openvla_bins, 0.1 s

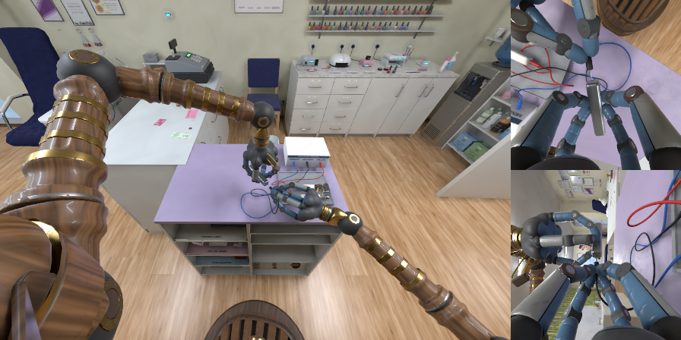R 82 89 715, -89 -36 28, -34 93 11, 5, tips 0 -12 179, 13 0 178, 1 13 179, -12 0 180. L 20 25 765, 0 69 72, -31 69 -66, 23, tips 0 23 177, 19 -9 175, 6 -19 175, -19 9 175. Base. Camera 701, 0 -69 -72

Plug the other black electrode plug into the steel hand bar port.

127 127 128 126 129 127 0 128 128 128 128 128 128 128 128 128 128 128 128 128 128 128 128 128 128 11 128 128 128 128 128 128 128 128 128 128 128 128 128 128 128
